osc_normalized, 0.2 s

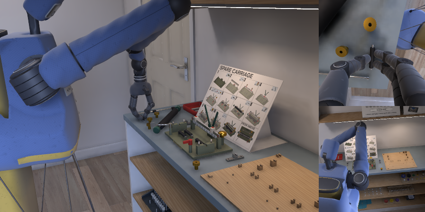R 472 230 22, 0 1 -100, -97 -25 0, 6, tips 0 -15 176, 15 14 178, -15 14 178. Base. Camera 323 -1454 597, 13 94 -30, 99 -15 -5

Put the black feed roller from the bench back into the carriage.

[0.001, -0.003, 0.020, 0.000, 0.000, 0.000, 1.00, 0.000, 0.000, 0.000, 0.000, 0.000, 0.000, 0.000, 0.000, 0.000, 0.000, 0.000, 0.000]
